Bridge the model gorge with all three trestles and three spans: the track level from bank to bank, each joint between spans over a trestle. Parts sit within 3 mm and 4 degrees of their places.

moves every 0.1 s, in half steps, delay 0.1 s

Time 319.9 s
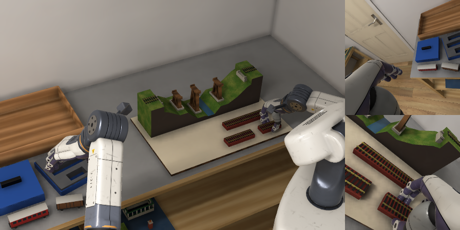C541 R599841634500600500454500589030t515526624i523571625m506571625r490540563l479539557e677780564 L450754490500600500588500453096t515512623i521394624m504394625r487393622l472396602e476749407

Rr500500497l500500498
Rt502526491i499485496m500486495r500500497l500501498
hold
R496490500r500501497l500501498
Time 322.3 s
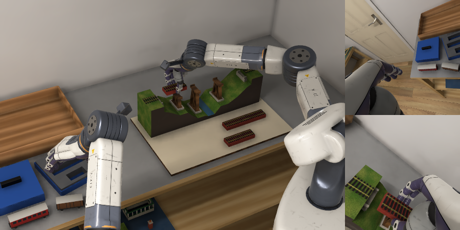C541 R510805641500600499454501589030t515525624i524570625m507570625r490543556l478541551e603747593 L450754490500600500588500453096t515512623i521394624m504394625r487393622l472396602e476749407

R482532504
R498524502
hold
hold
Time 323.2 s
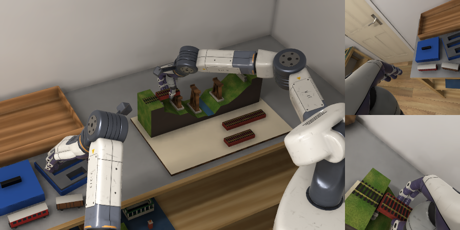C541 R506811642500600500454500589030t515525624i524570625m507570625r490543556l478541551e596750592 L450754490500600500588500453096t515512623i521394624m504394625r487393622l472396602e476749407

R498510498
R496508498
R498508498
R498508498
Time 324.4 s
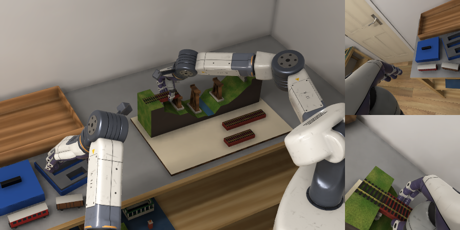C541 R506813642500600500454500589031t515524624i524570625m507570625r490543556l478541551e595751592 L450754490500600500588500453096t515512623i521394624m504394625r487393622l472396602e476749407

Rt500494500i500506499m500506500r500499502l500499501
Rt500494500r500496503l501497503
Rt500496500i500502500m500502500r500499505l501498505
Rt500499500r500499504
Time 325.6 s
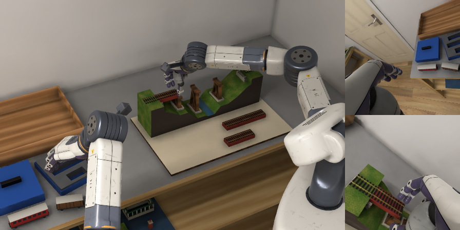C541 R514804639500600500454500589045t515517624i524577625m507577625r490540566l478539559e606748594 L450754490500600500588500453096t515512623i521394624m504394625r487393622l472396602e476749407

R612520462t500499500i500501500m500501500
R608526461
R608530461t500499500i500501500
R610534461
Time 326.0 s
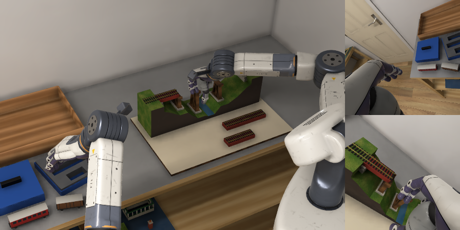C541 R535807631499600501454499589047t515516624i524578625m507578625r490540566l478539559e629752593 L450754490500600500588500453096t515512623i521394624m504394625r487393622l472396602e476749407

R608540463t500498500i500501500m500501500
R602548464t500499500
R595558466t500499500i500501500
R585570470i500501500
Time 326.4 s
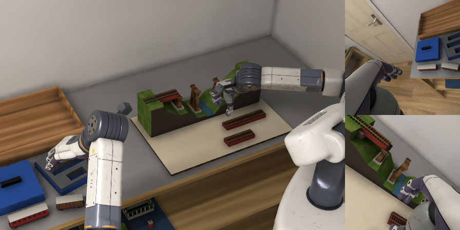C541 R556814624500600501454499589049t515515624i524578625m507579625r490540566l478539559e650763587 L450754490500600500588500453096t515512623i521394624m504394625r487393622l472396602e476749407

R566574478
R541572485
R519558494
R506544497
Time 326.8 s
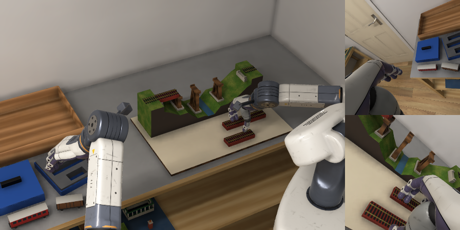C541 R569827619500600500454500589049t515515624i524579625m507579625r490540566l478539559e662769580 L450754490500600500588500453096t515512623i521394624m504394625r487393622l472396602e476749407

R500526500
R500512500
hold
hold
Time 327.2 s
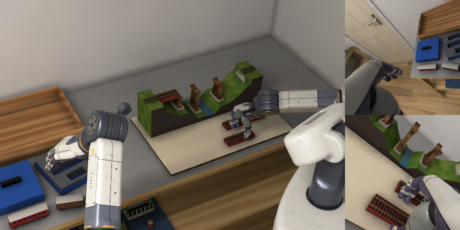C541 R570833619500600500454500589049t515515624i524579625m507579625r490540566l478539559e662769580 L450754490500600500588500453096t515512623i521394624m504394625r487393622l472396602e476749407

hold
R498510500
R498520500t500501500
R500526500t500506500i500497500m499498500r500500499l501500499
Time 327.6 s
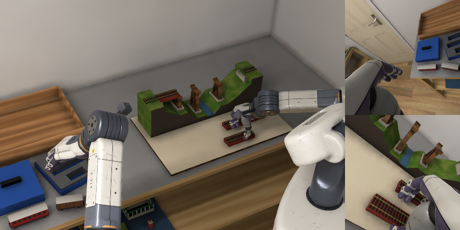C541 R570834619500600500454500589049t515515624i524579625m507579625r490540566l478539559e662769580 L450754490500600500588500453096t515512623i521394624m504394625r487393622l472396602e476749407

R500528500t500502500r500500501l501500500
R500524500t500506500i500497500m500497500r500500499
R500522500t500499500i500499500m500499500r500500501
hold
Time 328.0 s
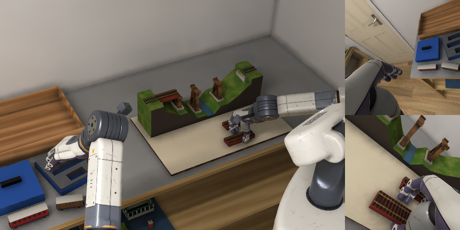C541 R570839619500600500454500589042t515519624i524576625m506576625r490540566l479539559e660768581 L450754490500600500588500453096t515512623i521394624m504394625r487393622l472396602e476749407

hold
R500500500
Rt500506500i500494500m500494500
Rt500512500i500488500m500488500
Ri500488500m500488500
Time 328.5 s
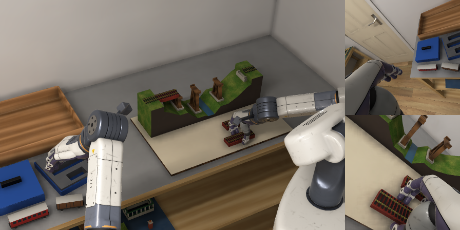C541 R570841619500600500454500589039t515520624i524573625m506573625r490540566l479539559e660768581 L450754490500600500588500453096t515512623i521394624m504394625r487393622l472396602e476749407

Rt500502500i500499500m500499500
Rt501513496i499497498m500497497r500500498l500500498
Rt503524492i498492496m500492495r500500497
Rt503528491i498488496m500488495l501500497
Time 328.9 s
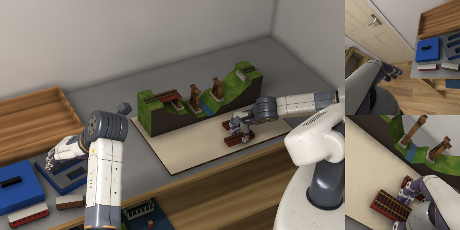C541 R570841619500600500454500589031t515524624i524570625m506570625r490540565l479539558e660768581 L450754490500600500588500453096t515512623i521394624m504394625r487393622l472396602e476749407

Ri498485496m499486495r500500497
Rr500500497l501500498
Rl500500498
Rm500487496r500500497l500500498
hold
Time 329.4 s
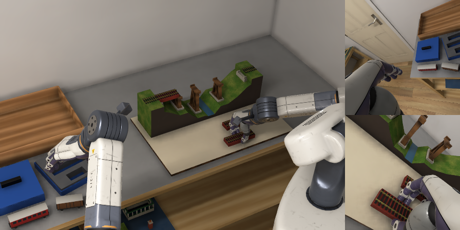C541 R570841619500600500454500589030t515525624i523570625m506569625r490540561l479539555e660768581 L450754490500600500588500453096t515512623i521394624m504394625r487393622l472396602e476749407

R500490502t502527491i499486497r500500497l500501498
R500470502
R498444514
R496420531r499501498l500501498
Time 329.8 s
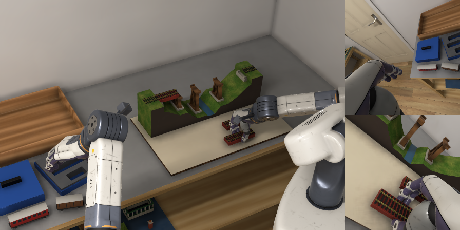C541 R570839619500600500454500589030t515525624i524569625m506570625r491540559l479540553e660768581 L450754490500600500588500453096t515512623i521394624m504394625r487393622l472396602e476749407

R493408557
R491412580
R488422598r500502499l500501499
R487432608
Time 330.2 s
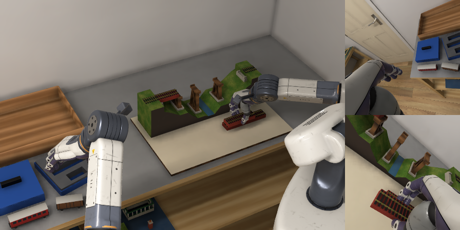C541 R569823628500600500454500589030t515525624i524569625m506570625r490541557l478541551e660767581 L450754490500600500588500453096t515512623i521394624m504394625r487393622l472396602e476749407

R485442613
R486446615
R486454617
R488460616
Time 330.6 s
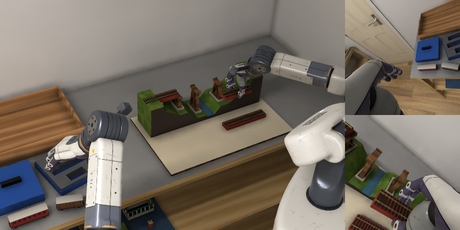C541 R566811649500600499454500589030t515525624i524569625m506570625r490542556l478542551e650763587 L450754490500600500588500453096t515512623i521394624m504394625r487393622l472396602e476749407

R488476604
R489496580
R494516549502500500500
R499528522
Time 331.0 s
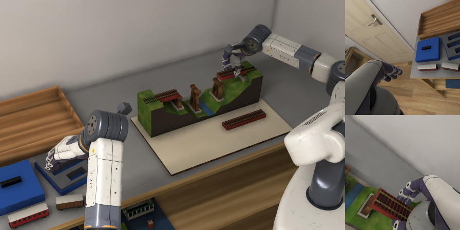C541 R564806669500600499454501589030t515525624i524569625m506570625r490542556l478542551e637758592 L450754490500600500588500453096t515512623i521394624m504394625r487393622l472396602e476749407

R501524506
R502514500
R500504500
hold
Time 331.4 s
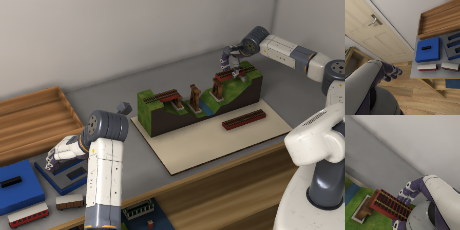C541 R564810672500600500454500589030t515525624i524569625m506570625r490542556l478542551e634758593 L450754490500600500588500453096t515512623i521394624m504394625r487393622l472396602e476749407

hold
R500502500500502500500
R500504498500504500500
R500506498500504500500
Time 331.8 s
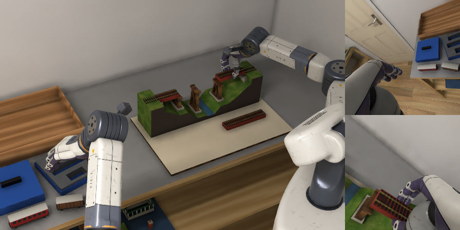C541 R564810672500600500455500589030t515525624i524569625m506570625r490542556l478542551e634758593 L450754490500600500588500453096t515512623i521394624m504394625r487393622l472396602e476749407

R502508500
R504510502
R504510503
R502508502
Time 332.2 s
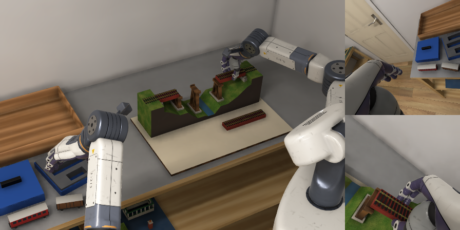C541 R564812672500600500456500590030t515525624i524569625m506570625r490542556l478542551e634759593 L450754490500600500588500453096t515512623i521394624m504394625r487393622l472396602e476749407

R502506500e498494500
R500504500t504526491
hold
hold
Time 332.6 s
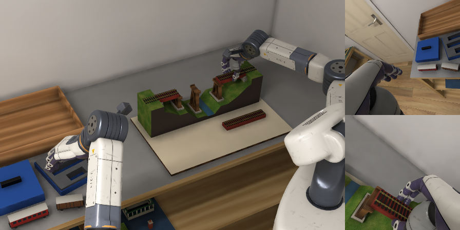C541 R564813672500600500456500590030t515525624i524569625m506570625r490542556l478542551e634758592 L450754490500600500588500453096t515512623i521394624m504394625r487393622l472396602e476749407

hold
Rt501514497i499493498m499493498
Rt499500500i500499500m500499500
Rt500498500i500502500m500502500
Rt500496500i500504500m500504500
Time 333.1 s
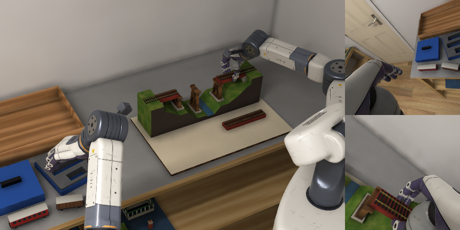C541 R564813672500600500456500590031t515524624i524570625m506570625r490542556l478542551e634758593 L450754490500600500588500453096t515512623i521394624m504394625r487393622l472396602e476749407

Rt501494500i500507500m500507500r500499502l500499501
Rr500497503l501497503
Rt500497500i500502500m500502500r500498506l500499504
Rr500499504l500499503
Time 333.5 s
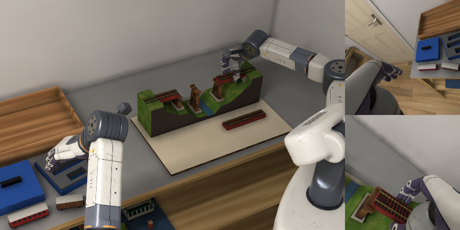C541 R564813672500600500456500590043t515518624i524576625m506576625r490541558l478541552e634758593 L450754490500600500588500453096t515512623i521394624m504394625r487393622l472396602e476749407

R500490498r500500503l500499506
R502474496r500500502
R510458485i500501500m500501500r500500502
R524454463r500500502
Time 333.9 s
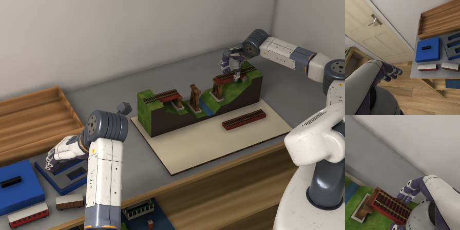C541 R564811672500600500456500590044t515517624i524576625m506576625r490540562l478539558e635758592 L450754490500600500588500453096t515512623i521394624m504394625r487393622l472396602e476749407

R539466437500498500500t500498500i500502500m500502500r500500502
R552490415r500500502
R558522408t500497500i500502500m500502500r500500502
R554554413498498500500
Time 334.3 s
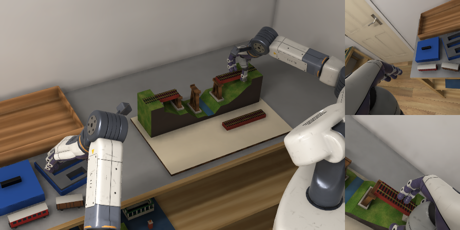C541 R571805662500600501455499589047t515516624i524578625m506578625r490540565l478539559e647761588 L450754490500600500588500453096t515512623i521394624m504394625r487393622l472396602e476749407

R544582428
R530600448
R519602470498498498500e522514483
R508590485
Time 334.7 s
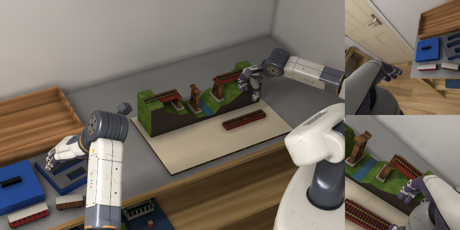C541 R579818648500600500454499589050t515514624i524579625m506579625r490540566l478539559e661767581 L450754490500600500588500453096t515512623i521394624m504394625r487393622l472396602e476749407

R503566494
R502546498
R502528500
hold
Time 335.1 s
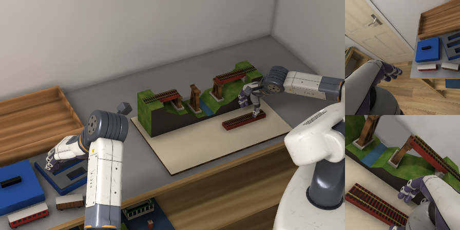C541 R580832645500600500454501589050t515514624i524579625m506579625r490540566l478539559e661768580 L450754490500600500588500453096t515512623i521394624m504394625r487393622l472396602e476749407

hold
hold
R498508500
R498518500502500502500t500502500i500499500m500499500
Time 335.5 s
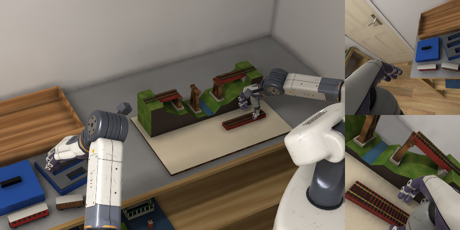C541 R581834646500600500454501589050t515514624i524579625m506579625r490540566l478539559e661767581 L450754490500600500588500453096t515512623i521394624m504394625r487393622l472396602e476749407

R500526500t500507500i499497500m500497500r500500499l501501499
R500528500t500501500i500499500m500499500r500501500l501500500
R500524500t500506499i500497499m500497499r500500499
R500520500t500499500i500499500m500499500r500500501l500500501
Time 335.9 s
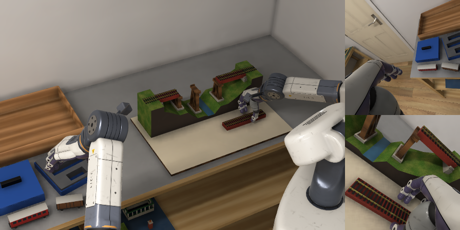C541 R580838646500600500454499589044t515518624i524577625m506577625r490540566l479539559e660767581 L450754490500600500588500453096t515512623i521394624m504394625r487393622l472396602e476749407

R500512500
hold
hold
Rt500505500i500494500m500494500
Rt500512500i500488500m500488500
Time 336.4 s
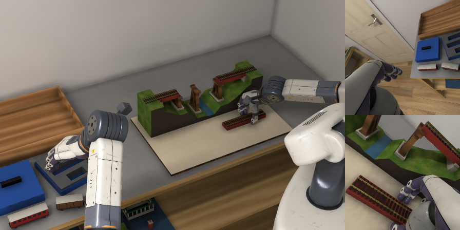C541 R580840646500600501454499589044t515518624i524576625m506576625r490540566l479539560e659767582 L450754490500600500588500453096t515512623i521394624m504394625r487393622l472396602e476749407

Ri500488500m500488500
Rt500501500i500500499m500500499
Rt501512497i499497498m500497497r500500498l500500498
Rt502523493i498492497m499492496r500500497
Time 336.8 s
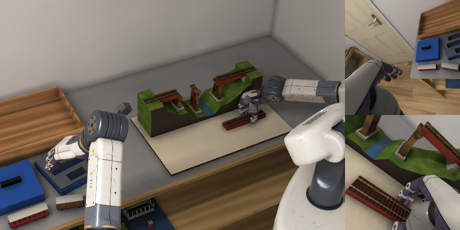C541 R580840646500600501454499589032t515522625i524569626m506569626r490540566l479539560e659767582 L450754490500600500588500453096t515512623i521394624m504394625r487393622l472396602e476749407

Rt503527491i498488497m499488496l501500497
Ri499487497m499488496r500500497
Rt502526492i499484496m500485495r500500497l501501497
Rr500500497
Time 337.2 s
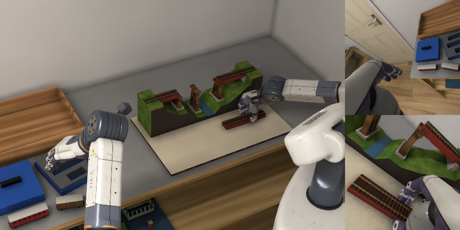C541 R580841646500600500454499589030t515526624i523570625m506570625r490540563l479539557e659767582 L450754490500600500588500453096t515512623i521394624m504394625r487393622l472396602e476749407

Rr500500497l500500498
Rr500500497l500500498
R500490500
R500472500t502527491i498486496r500501497l500501498
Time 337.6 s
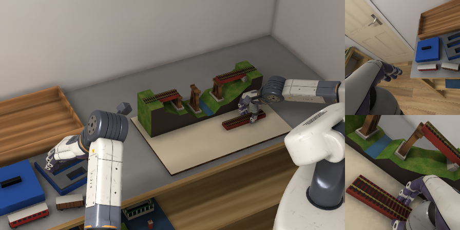C541 R580840646500600501454499589030t515524624i524569625m507569625r490540560l479540554e659767582 L450754490500600500588500453096t515512623i521394624m504394625r487393622l472396602e476749407

R494444501
R486414502
R470394506r499501499l500501499
R455388511
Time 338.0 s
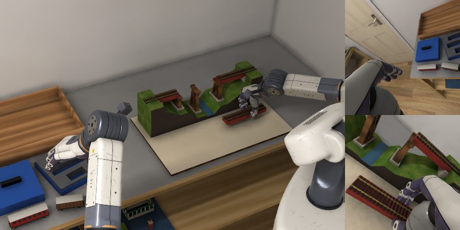C541 R579832646500600501454499589030t515525624i523569625m507569625r491541557l479541552e661767581 L450754490500600500588500453096t515512623i521394624m504394625r487393622l472396602e476749407

R436398518
R416412524r500502499
R401428528
R391444529e396456541
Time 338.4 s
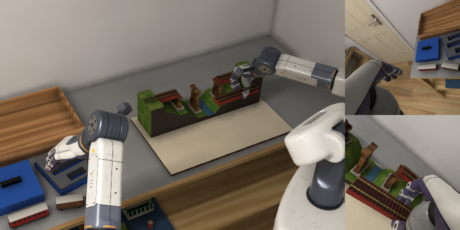C541 R569812649499600501454499589030t515525624i523569625m507569625r490542556l478542551e653763586 L450754490500600500588500453096t515512623i521394624m504394625r487393622l472396602e476749407

R389456531e391452535
R387464532500500500500
R401482528
R422504521
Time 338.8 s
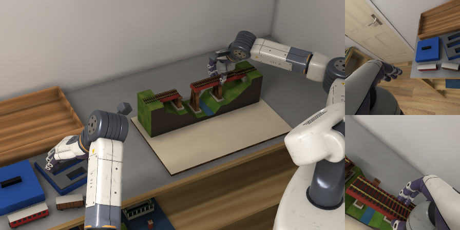C541 R548803655500600500454500589030t515525624i523569625m507569625r490543556l478542551e632755593 L450754490500600500588500453096t515512623i521394624m504394625r487393622l472396602e476749407

R453522514
R481528506
R496524502
R502514500
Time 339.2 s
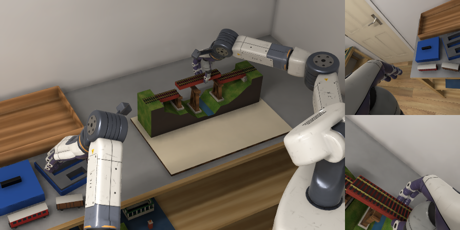C541 R537805658500600500454500589030t515525624i523569625m507569625r490543556l478542551e620753594 L450754490500600500588500453096t515512623i521394624m504394625r487393622l472396602e476749407

hold
hold
hold
R500500500
R500502500
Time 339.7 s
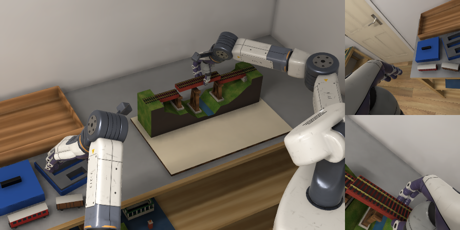C541 R537807658500600500454500589030t515525624i523569625m507569625r490543556l478542551e621754595 L450754490500600500588500453096t515512623i521394624m504394625r487393622l472396602e476749407

R500508500
R500512500
R500514500
R500516500
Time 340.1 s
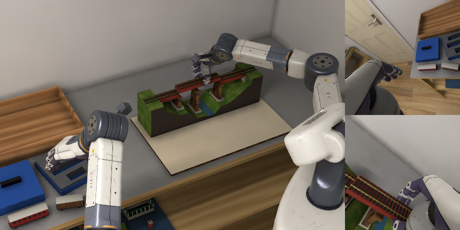C541 R537809658500600500454500589030t515525624i523569625m507569625r490543556l478542551e620754595 L450754490500600500588500453096t515512623i521394624m504394625r487393622l472396602e476749407

R500516500
R500516500
R500514500
R500512500
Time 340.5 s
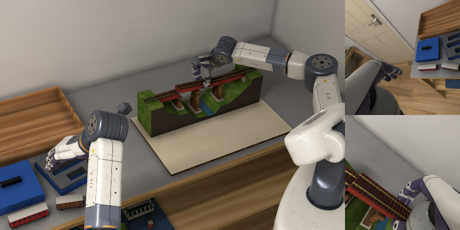C541 R537811658500600500454500589030t515525624i523569625m507569625r490543556l478542551e620755595 L450754490500600500588500453096t515512623i521394624m504394625r487393622l472396602e476749407

R500510500
hold
hold
R500500500
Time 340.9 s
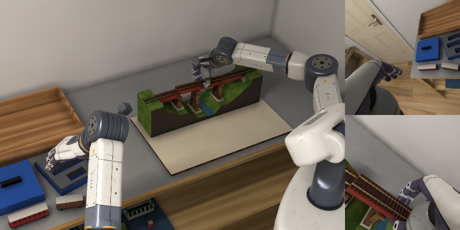C541 R537812658499600500454500589030t515524624i523569625m507569625r490543556l478542551e620755595 L450754490500600500588500453096t515512623i521394624m504394625r487393622l472396602e476749407

R500482500
R500470498
R500470498
R500478500
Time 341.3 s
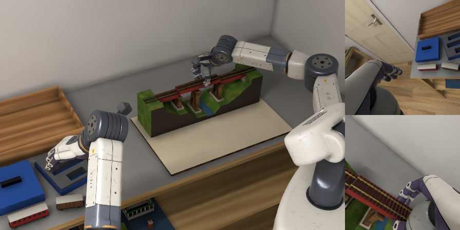C541 R537809658500600500454500589030t515524624i523569625m507569625r490543556l478542551e620755595 L450754490500600500588500453096t515512623i521394624m504394625r487393622l472396602e476749407

R500486502
hold
R500496500
Rt504528491
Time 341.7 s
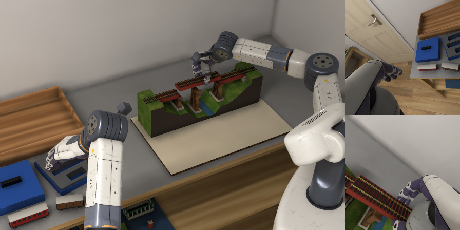C541 R537807658500600500454500589030t515524624i523569625m507569625r490543556l478542551e621754595 L450754490500600500588500453096t515512623i521394624m504394625r487393622l472396602e476749407

hold
hold
R500504500
R500508500502502500500
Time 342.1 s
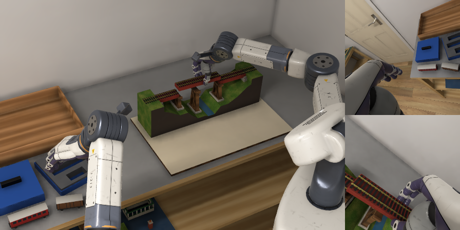C541 R537807658500600500454500589030t516524624i523569625m507569625r490543556l478542551e621754595 L450754490500600500588500453096t515512623i521394624m504394625r487393622l472396602e476749407

R500512500
R500514500
R500514500
R500514500
